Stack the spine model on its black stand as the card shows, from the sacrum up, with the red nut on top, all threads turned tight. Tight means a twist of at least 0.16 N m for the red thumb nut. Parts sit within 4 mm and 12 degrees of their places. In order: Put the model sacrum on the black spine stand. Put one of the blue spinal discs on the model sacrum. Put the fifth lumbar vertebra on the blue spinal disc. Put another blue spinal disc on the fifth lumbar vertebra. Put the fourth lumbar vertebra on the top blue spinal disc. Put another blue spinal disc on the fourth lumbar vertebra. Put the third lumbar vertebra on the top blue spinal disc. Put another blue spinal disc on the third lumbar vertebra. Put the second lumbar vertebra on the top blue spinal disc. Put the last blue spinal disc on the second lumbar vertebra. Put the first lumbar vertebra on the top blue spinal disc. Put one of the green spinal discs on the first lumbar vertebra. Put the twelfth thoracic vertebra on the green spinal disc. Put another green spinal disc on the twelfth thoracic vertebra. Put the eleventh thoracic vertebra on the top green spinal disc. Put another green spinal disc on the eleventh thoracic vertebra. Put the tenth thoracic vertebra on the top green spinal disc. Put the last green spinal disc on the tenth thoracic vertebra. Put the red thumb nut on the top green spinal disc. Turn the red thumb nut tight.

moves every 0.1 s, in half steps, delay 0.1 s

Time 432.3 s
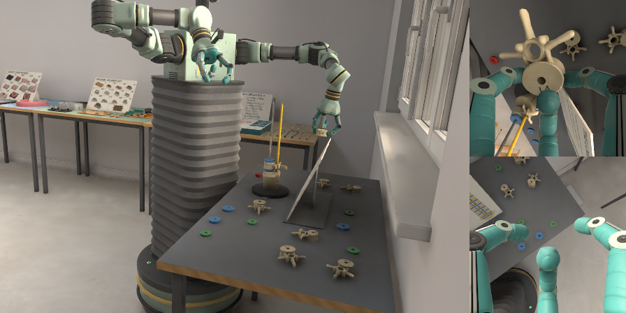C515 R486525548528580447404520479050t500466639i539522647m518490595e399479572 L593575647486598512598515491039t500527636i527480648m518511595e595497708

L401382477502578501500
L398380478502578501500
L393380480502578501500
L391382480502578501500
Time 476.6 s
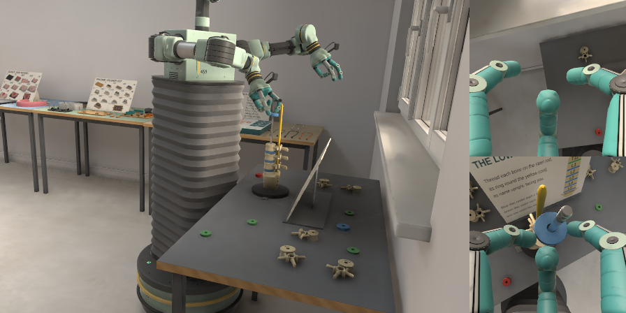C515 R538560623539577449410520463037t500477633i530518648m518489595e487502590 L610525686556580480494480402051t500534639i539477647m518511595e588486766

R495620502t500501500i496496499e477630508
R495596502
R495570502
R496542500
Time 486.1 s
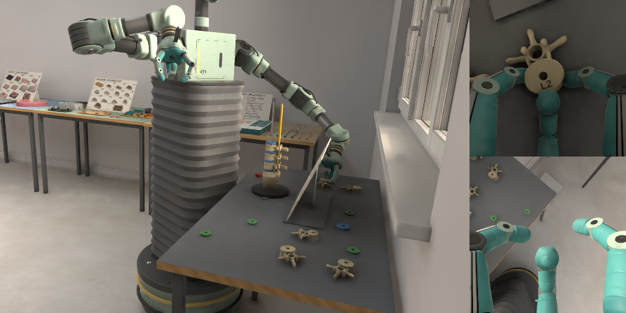C515 R455525548513581443402520506047t500469637i537522647m518489595e380496578 L605633652466575443406476524036t500527637i525483648m518511595e583550726

Le508488486
Le511482485
Le509482484
Lt500497501
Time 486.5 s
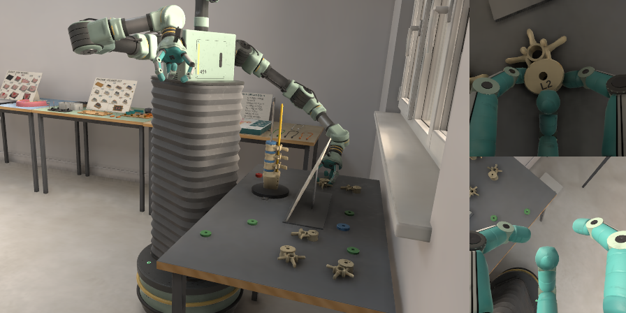C515 R455525548513581443402520506047t500469637i537522647m518489595e380496578 L605633652466575443406476524036t500527636i525483648m518511595e584548726

Lt500494499
Lt500491497
Lt500489495
hold
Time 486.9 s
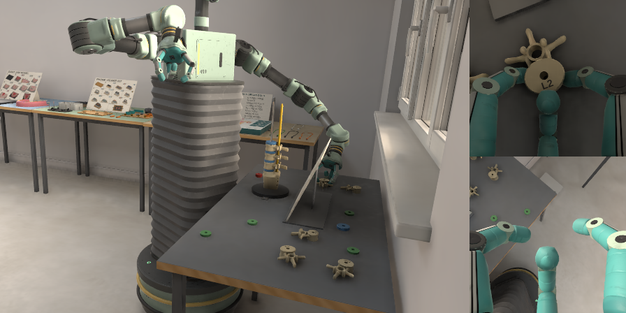C515 R455525548513581443402520506047t500469637i537522647m518489595e380496578 L605633652466575443406476524036t500527638i525482648m518511595e585547725

hold
L499478502
L497458503500504500500
L487448514500516500500e513478530
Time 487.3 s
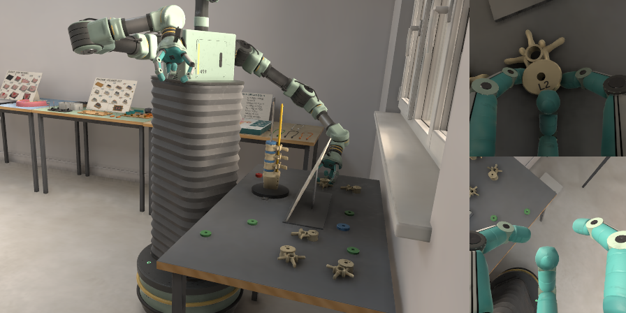C515 R455525548513581443402520506047t500469637i537522647m518489595e380496578 L605632652466575443406476524036t500524637i525480648m518511595e585546725

L471452527500534500500e505492524
L459468541500552500500e498506506
L453480549500566500500
L454490552500574500500
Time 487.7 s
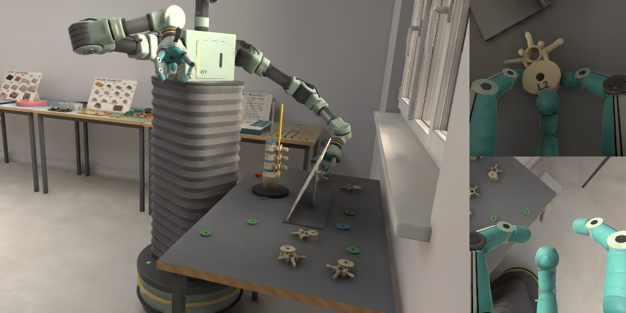C515 R455525548513581443402520506047t500469637i537522647m518489595e380496578 L601625657456575451413476542035t500524637i525479648m518511595e587544731

L456494551500578500500
L462494547500578500500
L467494542500578500500
L472494540500578500500
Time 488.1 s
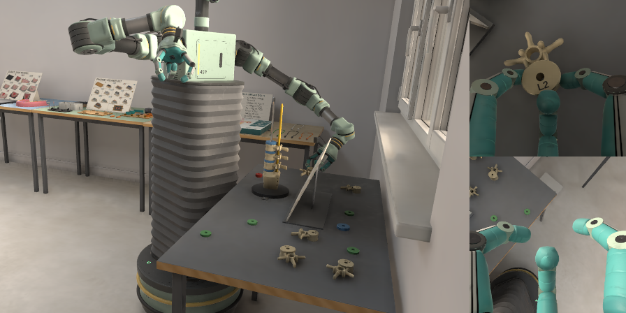C515 R456525548513581443402520506047t500469637i537521647m518489595e380496578 L594625665440576475439476575035t500524637i525479648m518511595e586544725

L477492538501578498500
L481492535501578498500
L487490531501578498500
L492488529502578501500
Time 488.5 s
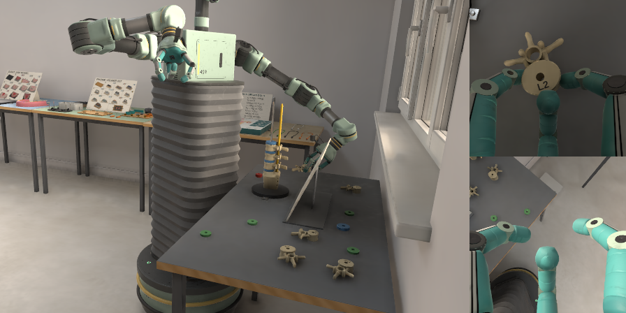C515 R455525548513581443402520506047t500469637i537522647m518489595e380496578 L590624672435576503477477595035t500524637i525479648m518511595e585544716

L498486525500578500500
L501484522500578500500
L505482519500578500500
L511478515500578500500e493486456
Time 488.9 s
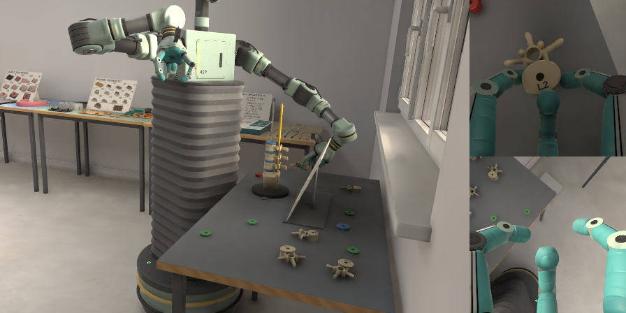C515 R455525548513581443402520506047t500469637i537521647m518489595e380496578 L590622677443576531521477595035t500524637i525479648m518511595e584544707

L517476512501578498500e497484462
L522474509501576498500
L526470505501576498500
L530466502502576501500
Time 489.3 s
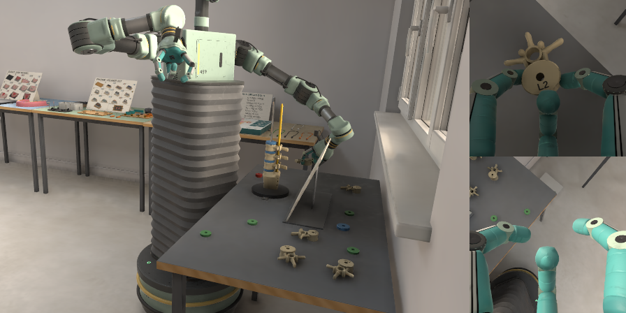C515 R455525548513581443402520506047t500469637i537522647m518489595e380496578 L593619679463576553560476576035t500524637i525479648m518511595e584541703

L533462499502578501500e506476485
L535458495502578501500
L537454494500578500500
L541450491500576500500
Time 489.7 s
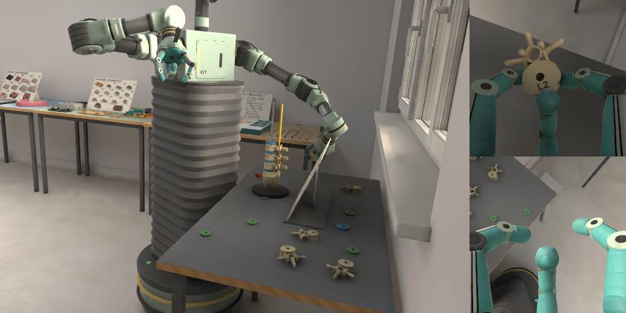C515 R455525548513581443402520506047t500469637i537521647m518489595e380496578 L600613679490576564588476542035t500524637i525479648m518511595e585537701

L541446489500576500500
L542442488502576501500
L542436483502578501500
L541430481501576498500
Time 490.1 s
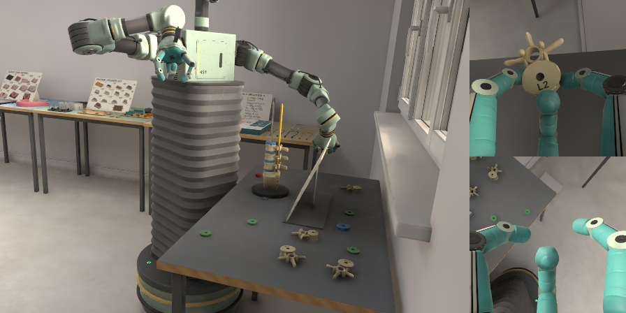C515 R455525548513581443402520506047t500469637i537521647m518489595e380496578 L608604677518576563597476500035t500524637i525479648m518511595e588533704

L537426479500576500500
L535420480500576500500
L533416479500578500500
L528412480501578498500
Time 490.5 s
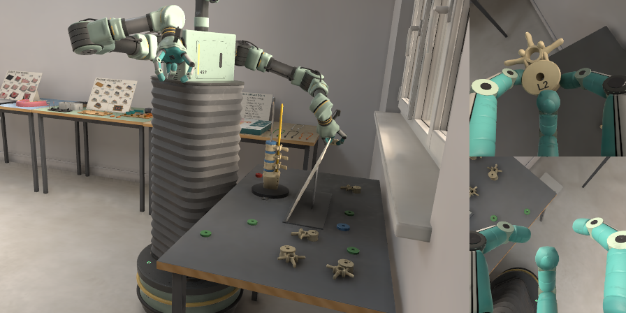C515 R455525548513581443402520506047t500469637i537522647m518489595e380496578 L615592672544576549588476458035t500524637i525479648m518511595e591528711

L525406478501576498500
L516400478501576498500
L512394477500576500500
L503388477500578500500e508478567
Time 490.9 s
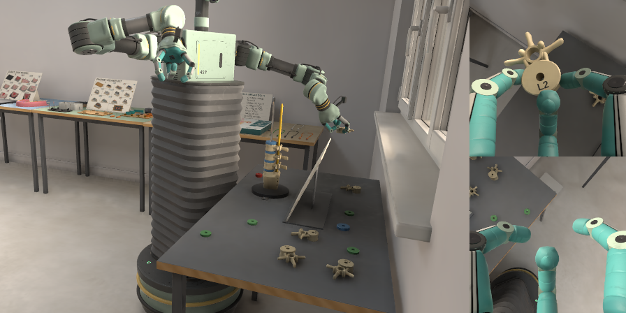C515 R455525548513581443402520506047t500469637i537521647m518489595e380496578 L620577668561575525560476424035t500524637i525479648m518511595e594524721

L498382480500578500500
L486372481501578498500
L480364481501576498500
L467354480500574500500
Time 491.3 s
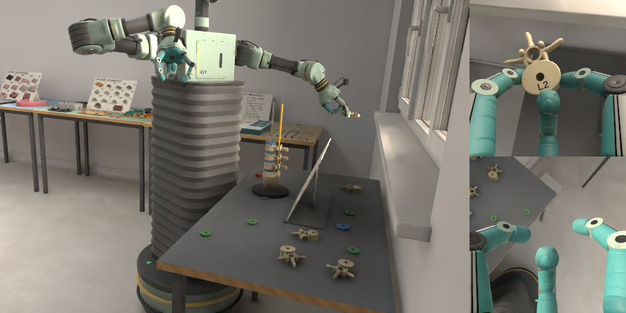C515 R455525548513581443402520506047t500469637i537522647m518489595e380496578 L619557663566575496521476405035t500524637i525479648m518511595e596519733

L458348480500572500500
L451346481500564500500
L446352483500556500500
L452374486500540500500
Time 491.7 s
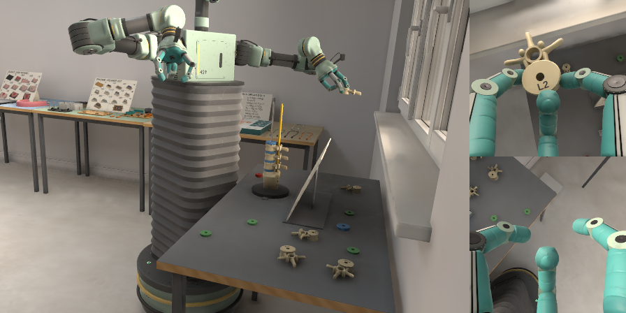C515 R455525548513581443402520506047t500469637i537522647m518489595e380496578 L613532659559575470483476405035t500524637i525479648m518511595e596509741

L461402490500528500500
L476440494
hold
L496490500500502500500
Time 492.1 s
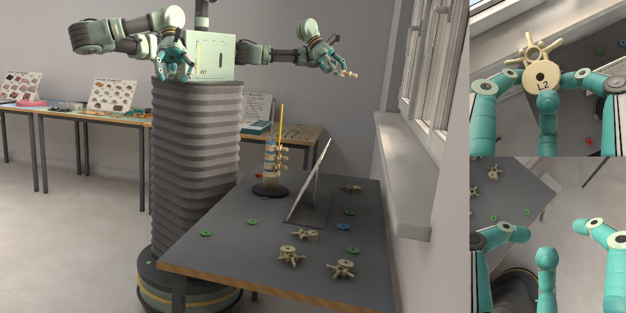C515 R455525548513581443402520506047t500469637i537521647m518489595e380496578 L607517656554575461467476409035t500524637i525479648m518511595e597500740

hold
hold
L498498504
hold
hold
L500498504
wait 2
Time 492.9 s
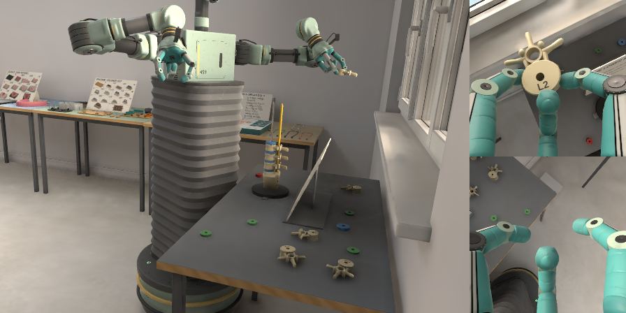C515 R455525548513581443402520506047t500469637i537521647m518489595e380496578 L606517656554575461467476409035t500524637i525479648m518511595e597499740

hold
hold
B500499502
B500496507
B499492515
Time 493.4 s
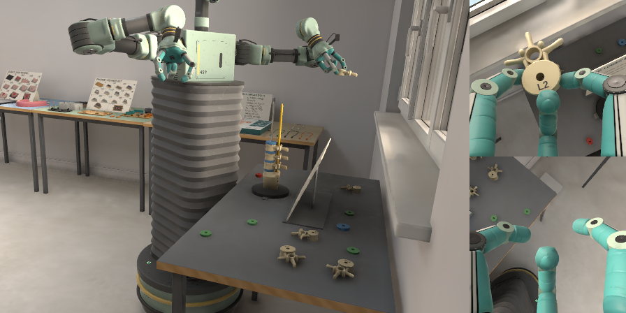C515 R456525548513581443402520506047t500469637i537522647m518489595e380496577 L607517657554575461467476409035t500524637i525479648m518511595e597500741

B498488524
L496496500 B498484532
B498480540
B498476548
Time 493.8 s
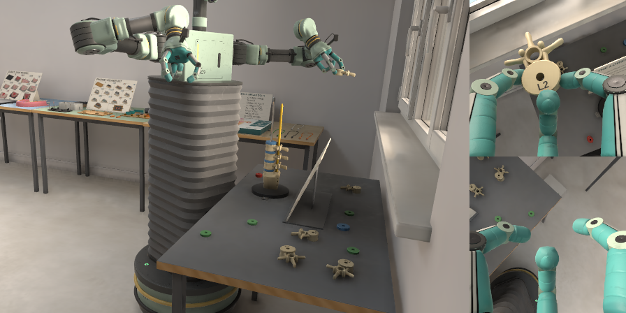C515 R461525546517581444402520500047t500469637i537522647m518489595e384496571 L606517663556575464473476407035t500524637i525479648m518511595e590500746

B498472556
B498468562
B498465568
B497463573
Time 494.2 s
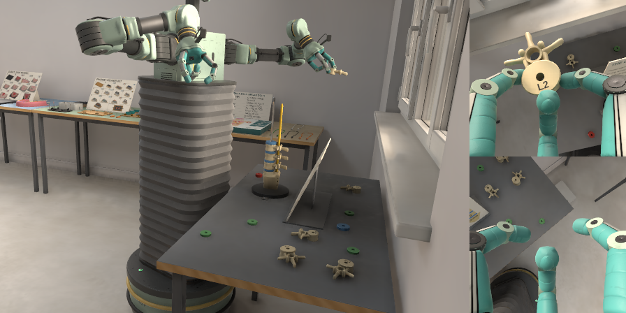C515 R476525541525581447403520485047t500469637i537522647m518489595e396496554 L601517679561575473487476404035t500524637i525479648m518511595e574500758

B497461578
B498459582
B498457586
B498455588
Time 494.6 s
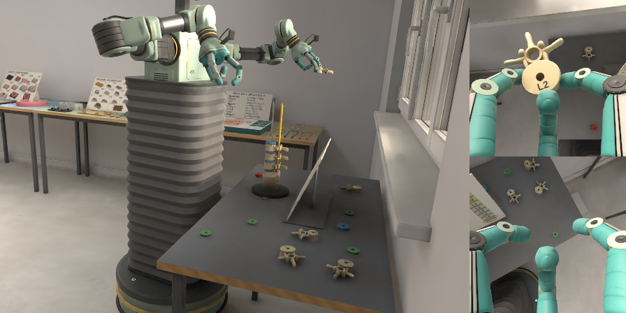C515 R497525538536581453409520465047t500469637i537522647m518489595e416496534 L590517699565575486507476403035t500524637i525479648m518511595e547500772

B498454590
B498454591
B498454591
B497455589
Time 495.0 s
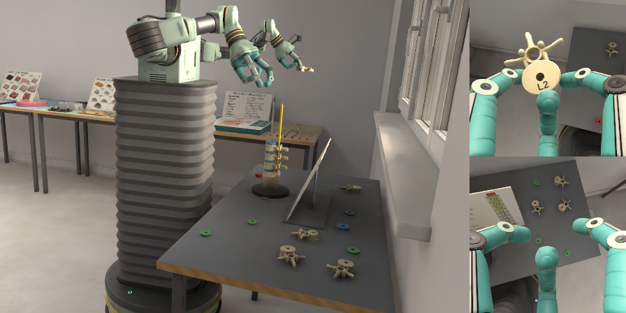C515 R523525540546581464420520443047t500469637i537521647m518489595e446496517 L573517720566575503531476408035t500524637i525479648m518511595e513500779

B498456588
B498457586
B498458583
B497460578
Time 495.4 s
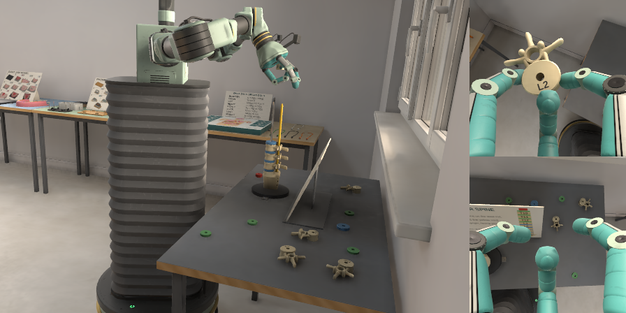C515 R547525549554581476436520426047t500469637i537522647m518489595e478496507 L552517735564575519553476418035t500524637i525479648m518511595e479500778

B498463573
B498466568
B498469562
B497472555
